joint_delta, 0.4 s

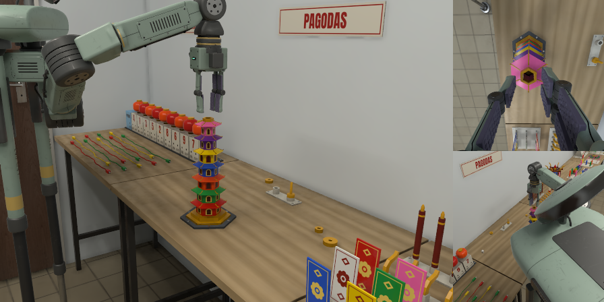R joints 75 115 -71 88 -64 109 -99, 662 -211 324, -1 0 -100, 87 49 -1, 36. Torso joints 618. Base. Camera 629 -1314 507, 7 96 -27, 100 -7 1

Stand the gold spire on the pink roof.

R500500500498499501497500 B500500500
